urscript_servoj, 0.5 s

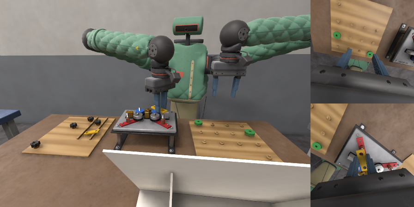R joints 113 30 -106 96 109 -84 5, 794 -59 145, 0 0 -100, 84 -55 0, 21. L joints 123 44 -110 110 -68 86 69, 707 174 189, 0 0 -100, 14 -99 0, 60. Torso joints 531. Camera 1300 44 376, -90 -22 -38, -23 97 -1
servoj([1.9783, 0.5276, -1.8469, 1.6802, 1.9056, -1.4743, 0.0958]) # right
rq_move(206) # right
servoj([2.1448, 0.7683, -1.9217, 1.9237, -1.1805, 1.4949, 1.2099]) # left
rq_move(117) # left
set_torso([0.531])

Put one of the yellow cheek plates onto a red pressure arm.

servoj([1.9775, 0.5302, -1.8471, 1.6798, 1.9043, -1.4750, 0.0932]) # right
rq_move(255) # right
servoj([2.1446, 0.7656, -1.9206, 1.9236, -1.1796, 1.4947, 1.2123]) # left
